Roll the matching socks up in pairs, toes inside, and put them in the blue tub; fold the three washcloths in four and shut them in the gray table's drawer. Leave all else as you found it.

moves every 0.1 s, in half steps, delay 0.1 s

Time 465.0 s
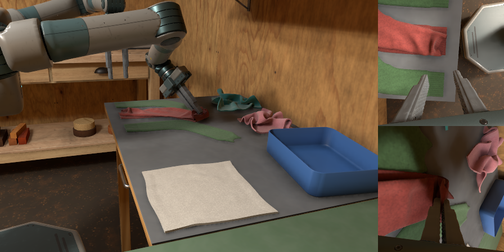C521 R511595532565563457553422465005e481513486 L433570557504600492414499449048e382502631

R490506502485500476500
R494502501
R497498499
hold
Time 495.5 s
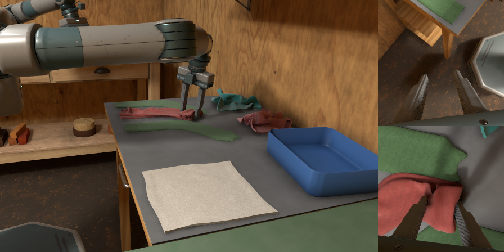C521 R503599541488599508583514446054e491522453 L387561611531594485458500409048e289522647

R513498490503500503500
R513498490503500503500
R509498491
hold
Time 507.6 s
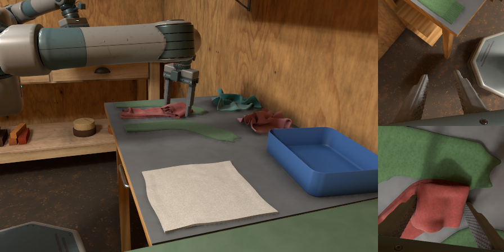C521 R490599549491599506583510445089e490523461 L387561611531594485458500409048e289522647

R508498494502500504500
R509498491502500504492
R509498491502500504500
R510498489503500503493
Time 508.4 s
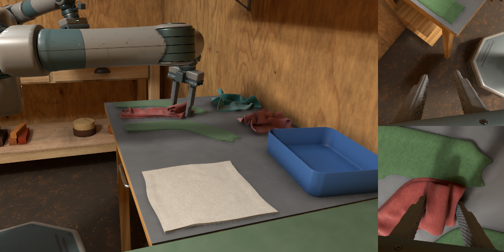C521 R494599547488599508583515446058e491525457 L387561611531594485458500409048e289522647

R514498487502500504500
R513498485502500504492
R515498484
R515498484503500503500
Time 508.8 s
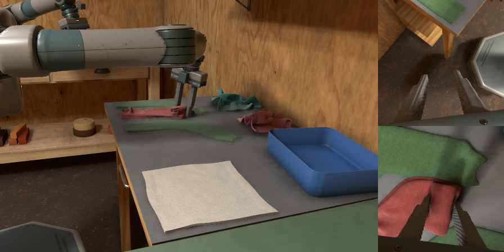C521 R496599546486599509582517446043e491525455 L387561611531594485458500409048e289522647

hold
hold
R500498496
hold
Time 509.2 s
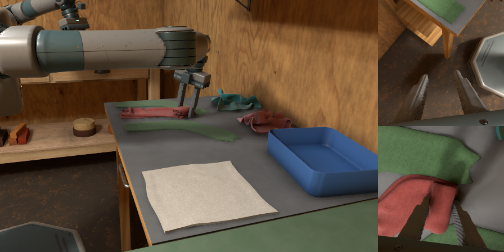C521 R498599544485598510582519446043e491526454 L387561611531594485458500409048e289522647

hold
R499498498501500502493
R499498498502500504490
R499498498503500505493
R499498498503500505490
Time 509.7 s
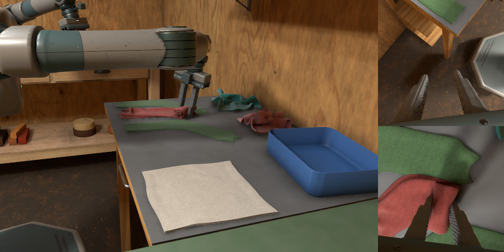C521 R498599544483598511582520446029e491526453 L387561611531594485458500409048e289522647

R499498498504500505500
R499498498503502503497
R499496498498502496500
R499494498492500488500
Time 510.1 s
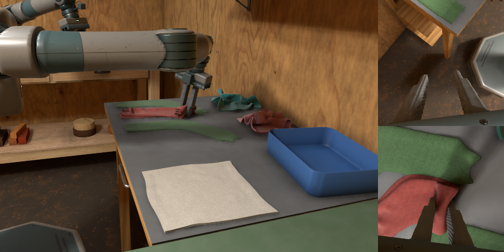C521 R498599544481597513581523446021e491527453 L387561611531594485458500409048e289522647

R497488499485500478500
R494482501481500469500
R492482502477500464500
R494484501476498463500
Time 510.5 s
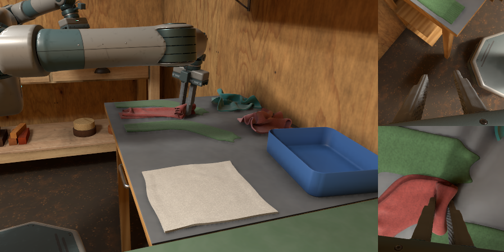C521 R497597544493600505583508445021e490521458 L387562611531594485458500409048e289522647

R494488501476498463500
R495490503477498464500
R494490501477498464500e477460570
R495490503477498464500
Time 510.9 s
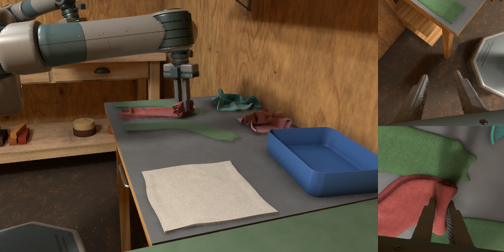C521 R496596545514599491583484446021e487515468 L387562611531594485458500409048e289522647

R494490501476496463500
R494490501478496462500
R496490500478496462500
R496492500478496462500
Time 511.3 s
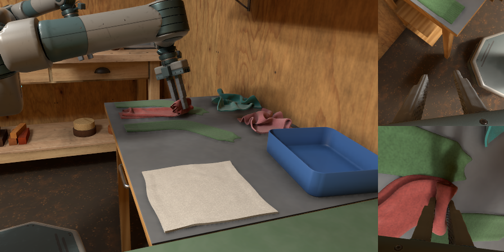C521 R495594546534592479578460452021e483509479 L387562611531594485458500409048e290522647

R496494500478496462500
R496494502479496464500
R496496500479496464500
R497498499479498464500
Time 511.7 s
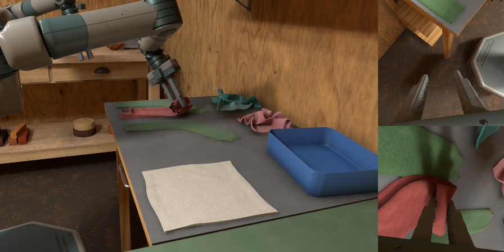C521 R495594546553579469568439460021e478508491 L387562611531594485458500409048e290521647

R497500499478496462500
R497500499478496462497
R496502500478496462508
R496502500481496463500
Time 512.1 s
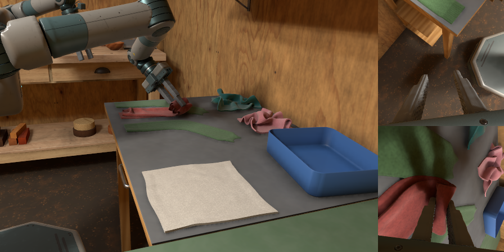C521 R494594546568562462554422470018e471510503 L387562611531594485458500409048e290521647

R497502499486498474500
hold
hold
hold
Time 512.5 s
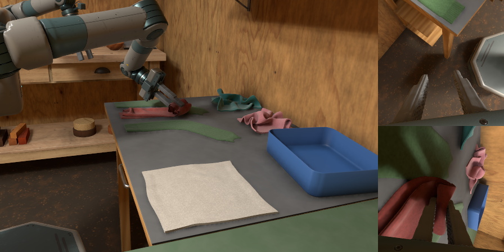C521 R494595546577549458543413477019e467513509 L387562611531594485458500409048e290521647

hold
hold
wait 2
R497492497500500500513
R496486500501500502526
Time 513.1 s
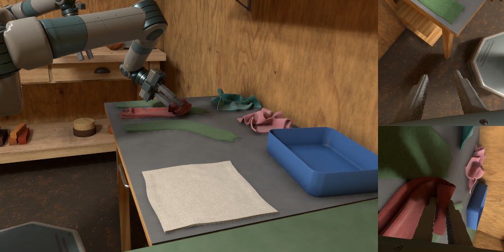C521 R494595546577549458543413477019e467513509 L387561611531594485458500409048e290521647

R494482501e494478501
R488488503503498505508e491476504
R482486508507498510500e495472498
R471490513509498515507
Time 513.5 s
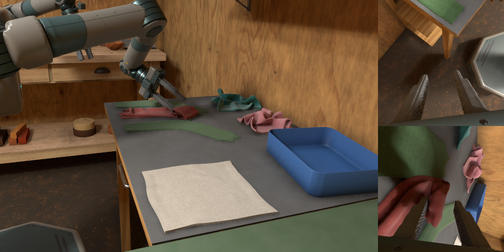C521 R493592547576550459544413477052e466509509 L387561611531594485458500409048e290521647

R462490518512498521500
R458492519514498525500
R467490515515498528500
R477488508517498532505
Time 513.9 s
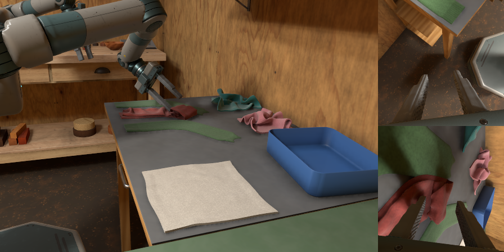C521 R487591550571561463554420472059e468506506 L387562611531594485458500409048e290521647

R488486503517498536500
R494484501518498538500
R497482499519498537500
R497482499520498539504
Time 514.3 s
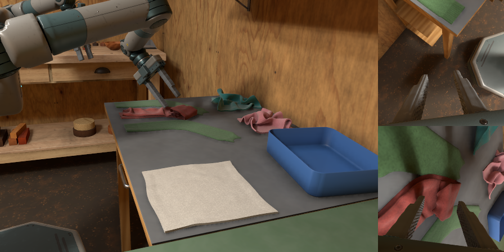C521 R485589551557577471568436466064e474503496 L387561611531594485458500409048e290521647

R499482498520496539500
R499484498520496539500
R501486497519498537500
R500490496519498537500
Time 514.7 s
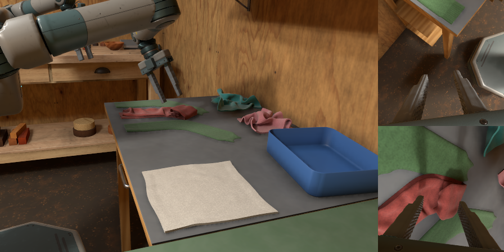C521 R485586551539590481581456461068e480503483 L387561611531594485458500409048e290521647

R500494496520500539500
R501498493520500539504
R504500489520502539500
R505502487520502539500
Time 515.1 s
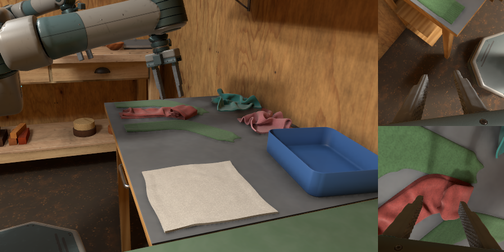C521 R486585551519598491588479458072e485507472 L387561611531594485458500409048e289521647

R508502483520502539500
R509502482520502539500
R510504478519502537500
R511506477519502537503
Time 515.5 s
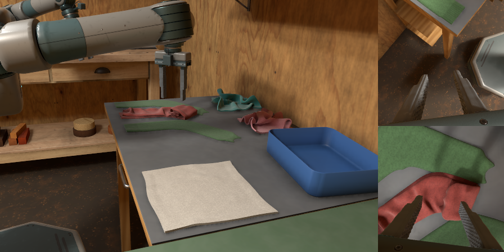C521 R487586549497600502589504455072e489515460 L387561611531594485458500409048e289521647

R514510474518502538500
R514510474518502538500
R510508480514502526500
hold
